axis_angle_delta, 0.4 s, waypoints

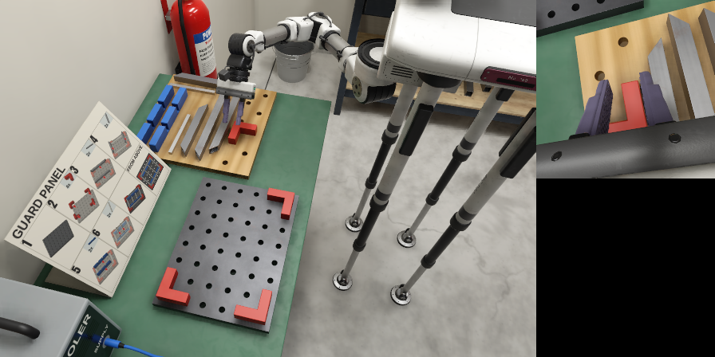R 631 169 113, -3 65 -76, 100 5 0, 31. Base. Camera 280 952 999, 16 -55 -82, -96 -29 0

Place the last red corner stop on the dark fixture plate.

position: 0.0 -1.6 -2.6; rotation: -0.98 -0.20 -0.09 0.5
base: 0.0 0.0 0.0
